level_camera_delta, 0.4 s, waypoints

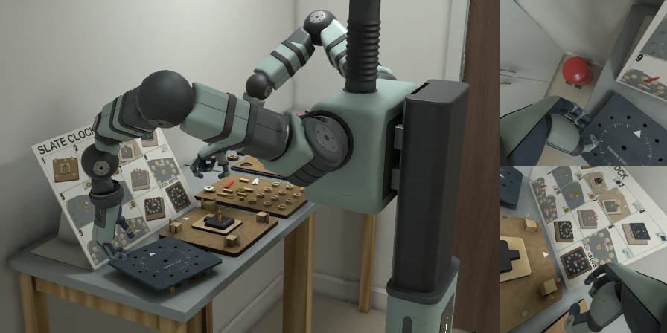R -101 658 1733, 2 100 -1, -100 2 7, 24, tips 13 14 91, 13 65 91, 5 36 62, -9 34 55. L -255 638 1316, 48 71 52, 49 -71 52, 23, tips 13 -22 105, 18 -57 105, 3 -58 105, -10 -58 102. Base. Camera 741, 0 34 94, 100 0 0

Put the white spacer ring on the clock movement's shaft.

R489515582500464500494t500503499i501496499m500500499r500500499 L500500500500500500499t500500500i500500500m500500500r500500500 B500500500
